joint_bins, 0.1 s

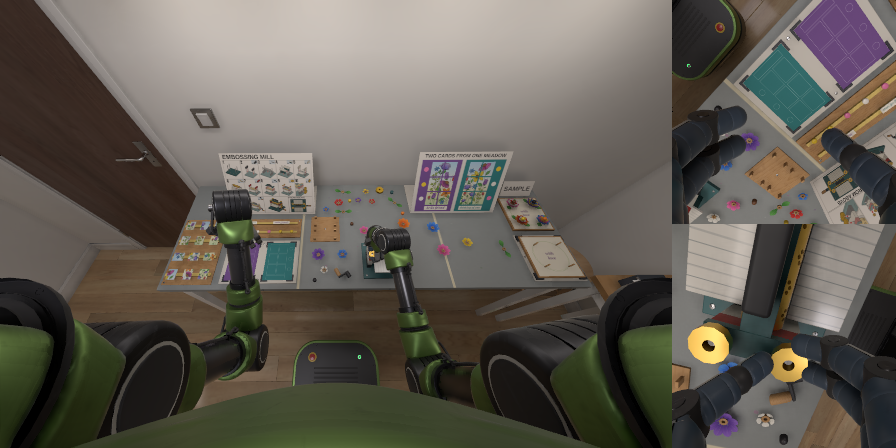R joints -9 -7 111 8 -64 166, 484 -147 137, 1 -1 -100, -93 -36 -1, 15, tips 0 -16 143, 12 14 145, -12 19 146. L joints 2 4 132 -25 -102 -153, 463 277 314, 0 0 -100, 75 66 0, 53, tips 0 36 145, 12 -34 146, -12 -35 146. Torso joints 748. Base. Head 0 57. Camera 105 -4 940, 54 0 -84, 0 -100 0

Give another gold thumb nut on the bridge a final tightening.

128 128 128 128 128 128 1 128 128 128 128 128 128 128 128 128 128 128 128 128 128 128 108 128 128 128 128 128 128 128 128 128 128 128 128 128 128 128
